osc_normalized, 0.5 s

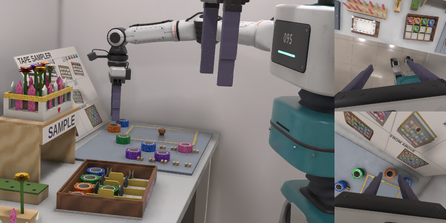R 476 -634 64, 0 0 -100, 2 -100 0, 57. L 345 188 336, 0 0 -100, 0 -100 0, 128. Camera 557 1064 458, -15 -97 -21, -99 14 6

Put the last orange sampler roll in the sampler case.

[0.012, 0.009, -0.158, -0.011, -0.002, 0.001, 0.11, 0.000, 0.000, 0.000, 0.000, 0.000, 0.000, -1.00]
